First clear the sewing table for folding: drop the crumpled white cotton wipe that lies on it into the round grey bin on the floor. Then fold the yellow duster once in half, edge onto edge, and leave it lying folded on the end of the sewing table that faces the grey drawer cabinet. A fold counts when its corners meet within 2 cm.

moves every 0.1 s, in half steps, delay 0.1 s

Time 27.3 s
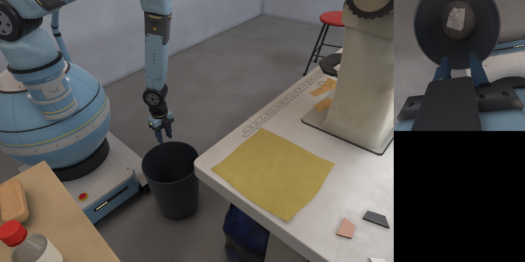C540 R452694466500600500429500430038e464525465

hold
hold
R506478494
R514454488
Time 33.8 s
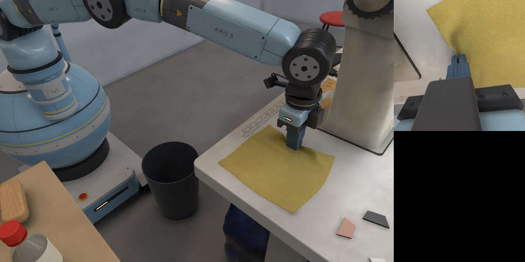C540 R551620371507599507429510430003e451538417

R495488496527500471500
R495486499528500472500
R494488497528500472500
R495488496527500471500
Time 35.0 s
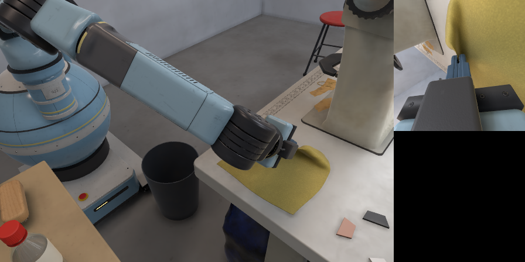C540 R547614366557560556457580458003e423539384

R457484458510500490500
R457488458508500493500
R457490458506500494500
R458490460504500495500
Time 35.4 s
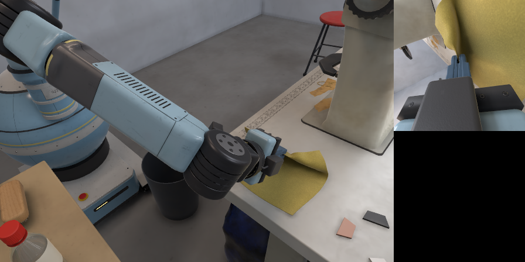C540 R538612357561551560463586464003e415541378

R459496461506500494500
R464502465508498491500
R470508471508498491500
R476508479508500493500
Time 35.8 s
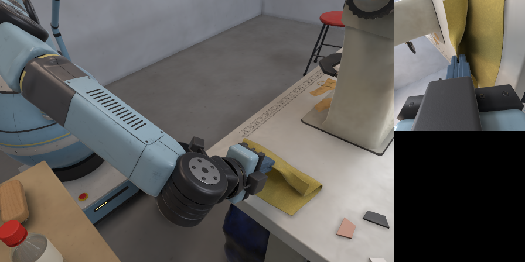C540 R530611349563546563468589468003e409545373

R486500487506500494500
R495500496503500498500
hold
hold
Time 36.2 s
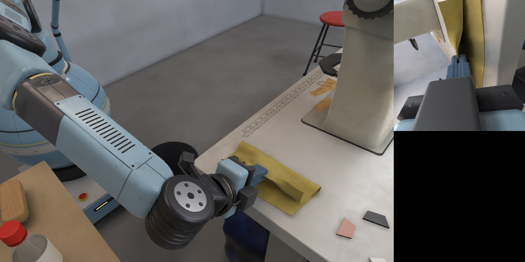C540 R527613346565541565471591472003e407550372

hold
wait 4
R498496501500500500509
R497496499500500500519
hold
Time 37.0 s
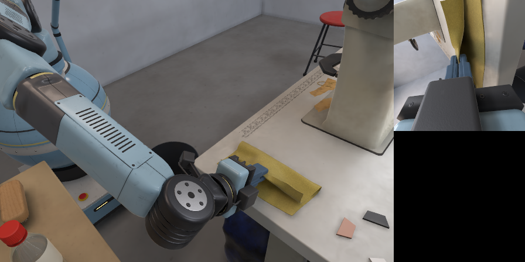C540 R527613346565541564471591472010e407549372

R496496498
R493496495495500503500
R488496491491500508500
R482494485484500516500
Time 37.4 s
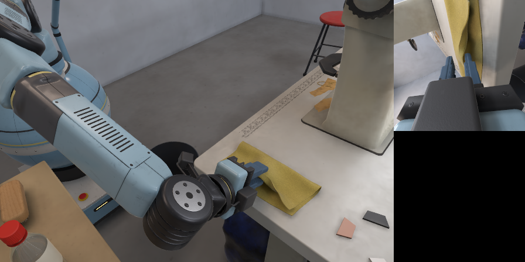C540 R526613345564543564469590470022e407549372

R476496479478500522500
R473488477476500526500
R470482476474500527504
R469466483472500528500
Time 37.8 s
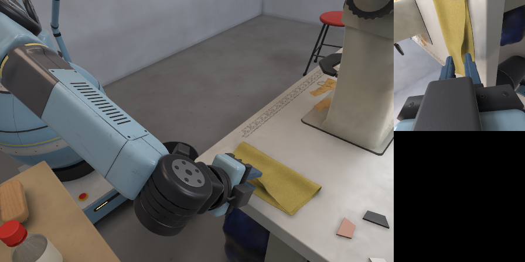C540 R521612340556562556456579457022e408539374

R469452495472500528510
R466438513472500528500
R459432526472500528506
R456428539474500527500
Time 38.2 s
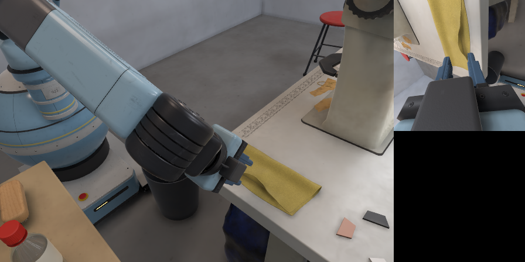C540 R515602340542581541442559443036e409520380

R453436543477500525500
R460450539482500520500e492414551
R473466529487498514500
R483484514493498508500
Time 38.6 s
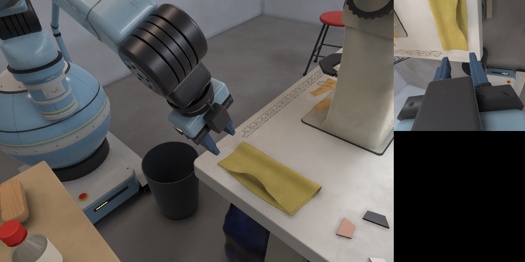C540 R506591348529592528435540436038e407496392

R494492506
hold
hold
hold
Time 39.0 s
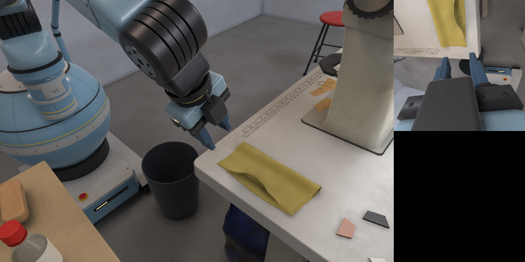C540 R505590349526593526434537435038e407493395

hold
hold
hold
hold
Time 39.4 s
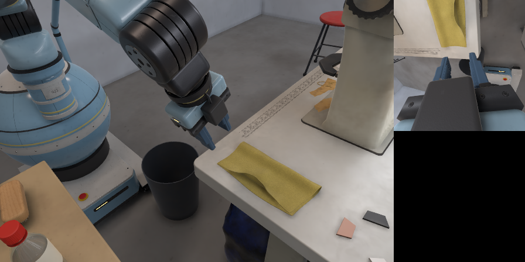C540 R505590349526593526434537435038e407493395

hold
hold
hold
hold
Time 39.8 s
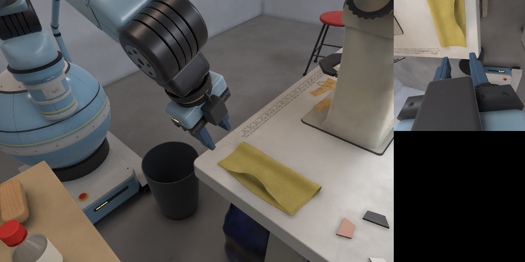C540 R505590349526593526434537435038e407493395

done
